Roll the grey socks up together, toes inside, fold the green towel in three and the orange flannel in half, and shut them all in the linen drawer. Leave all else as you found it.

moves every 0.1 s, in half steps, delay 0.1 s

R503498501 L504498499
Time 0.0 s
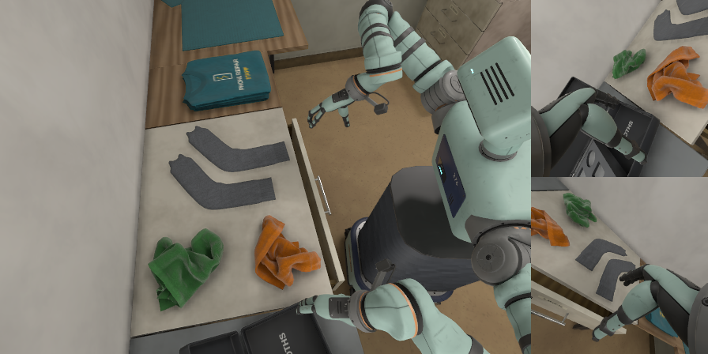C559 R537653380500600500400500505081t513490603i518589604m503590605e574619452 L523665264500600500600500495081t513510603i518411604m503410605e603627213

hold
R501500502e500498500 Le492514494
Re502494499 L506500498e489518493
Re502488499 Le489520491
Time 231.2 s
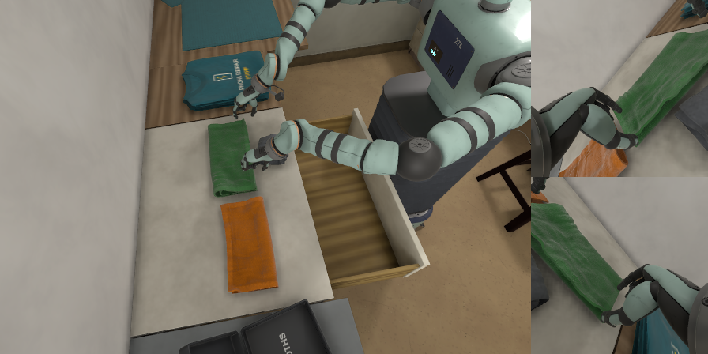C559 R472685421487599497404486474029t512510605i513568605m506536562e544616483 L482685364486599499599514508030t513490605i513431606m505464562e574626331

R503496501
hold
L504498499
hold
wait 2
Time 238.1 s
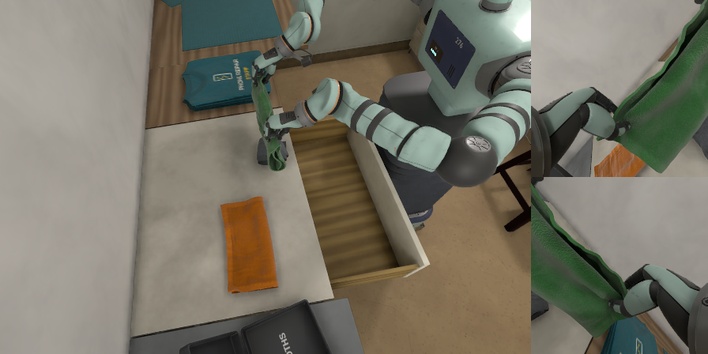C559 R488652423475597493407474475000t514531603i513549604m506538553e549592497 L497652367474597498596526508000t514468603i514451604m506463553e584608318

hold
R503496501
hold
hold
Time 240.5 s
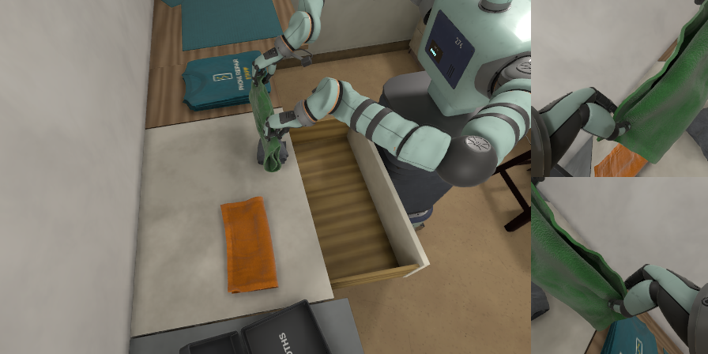C559 R488652423475597493407474475000t514531603i513549604m506538553e549592497 L497652367474597498596526508000t514468603i514451604m506463553e584608318

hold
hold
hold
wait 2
R513498502 L513498502
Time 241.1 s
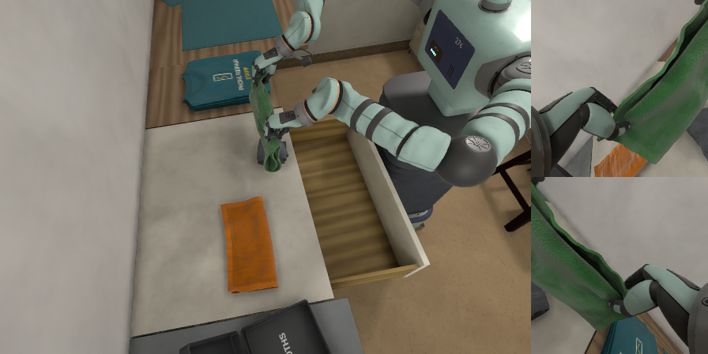C559 R488652423475597493407474475000t514531603i513549604m506538553e549592497 L497652367474597498596526508000t514468603i514451604m506463553e584608318

R525500500500502500500 L528500502
R546504500 L546504500500498500500
R563508499500502500500 L563506499
R577510499499502498500 L578510500501498497500
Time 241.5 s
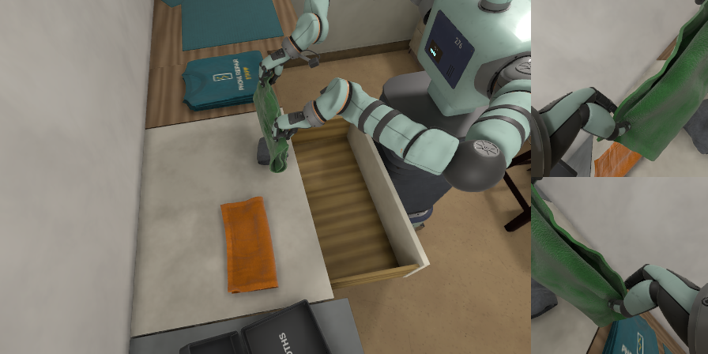C559 R495654423475597494406474476000t514531603i513549604m506538553e550591498 L504653367474597497596526508000t514468603i514451604m506463553e587608315

R586514500501504497500 L584516501501496497500
R580526502504504499500e500494487 L580526502e526500481
R570538501504504499500 L570538501499498498500
R552554500506504500500 L553554502
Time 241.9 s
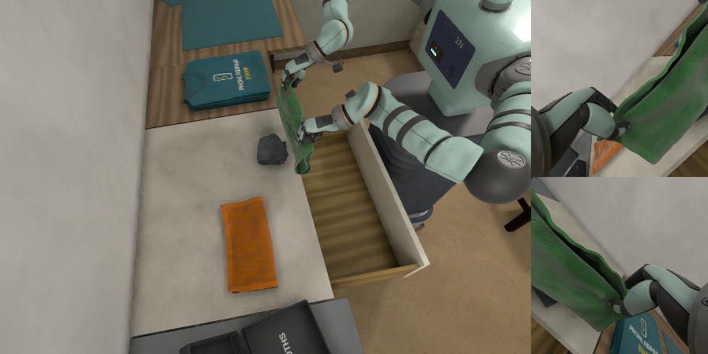C559 R512659423475597495406475478000t513531603i513549604m506538553e550590498 L521658367475597497596526510000t514468603i514451604m506463553e594608309

R538568501511502501500 L537568503
R526580502511502503500 L527578504
R520586502511504503500e483552453 L520584504
R518588503512504505500e485558452 L518588505
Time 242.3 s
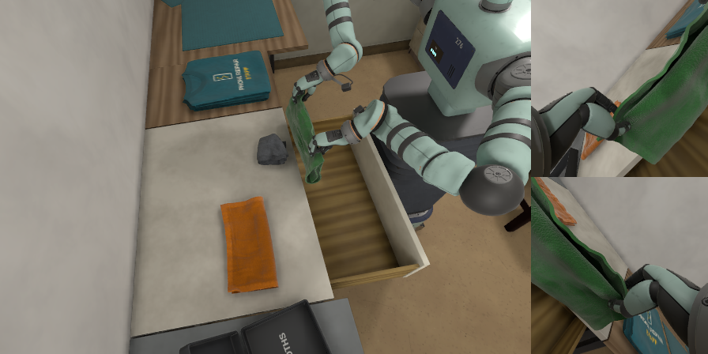C559 R519675423474596503406475479000t513531603i513549604m506538553e547597491 L529674368475597497596525511000t514468603i514451604m506463553e596616307

R515586501510502505500e489564457 L516586503499500503500
R511586501508502506500e492570463 L511586503499498504500
R507586502504502507500e496574468 L505586503500500506500
R503588501500500506500e500578475 L501588502500500506500e499562515
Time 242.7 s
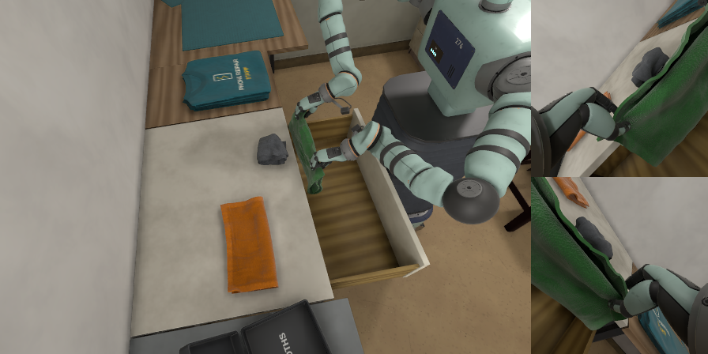C559 R522695423470595511406473479000t513532603i513549604m506538553e544610481 L531695368474596497596527511000t514468603i514451604m506463553e595629309

R498588501500500506500e505588490 L499588503500500506500e498560520
R499582503e509592501 L501582502499500504500e500556521
R503576503500500500500e510574499 L503576501500500500500e500548519
R510568505499500492500e510550493 L509566503500500494500e495534518
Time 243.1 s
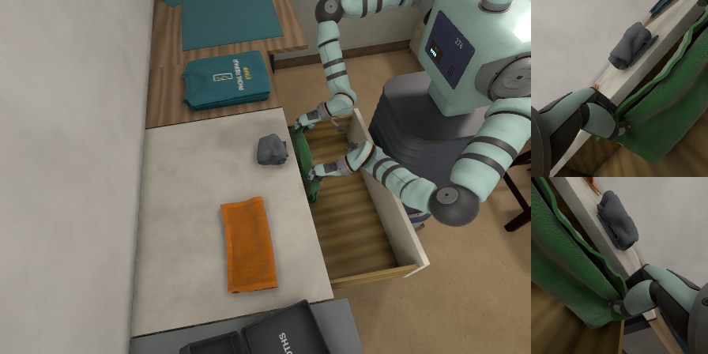C559 R521715423467594511407470479000t513532603i513549604m506538553e545629478 L531714368471595496595530511000t514468603i514451604m506463553e595643312

R518558505501500485500e508532493 L518556505502500487500e495520516
R527546504504498480500e506520494 L527546504503500478500
R533538506505500477500e503512497 L533538506502500474500
R537534509505500475500e503510497 L538534507502500474500
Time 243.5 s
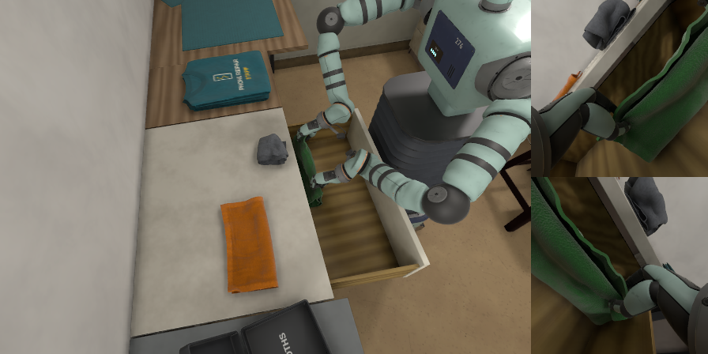C559 R526727424479597513404482478000t513531603i513549604m506538553e547637477 L535727369483598498598518511000t514468603i514451604m506463553e594648316

R538534509505500475500 L538532509503500476500
R542532508505500477500 L541532510502500479500
R544532507504500480500 L543532509502500480500
R542530508503500482500 L542530508503500482500
